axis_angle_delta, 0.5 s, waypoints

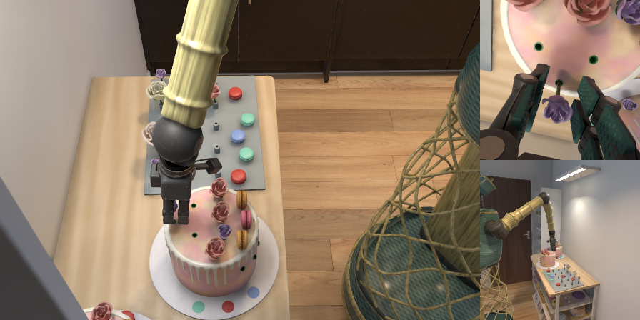R 774 -281 211, 8 -6 -99, 57 82 0, 36. Camera 1009 277 1169, -34 -49 -80, -82 58 0

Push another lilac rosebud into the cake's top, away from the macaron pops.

position: 1.2 -0.9 3.7; rotation: 0.58 0.81 0.01 6.5
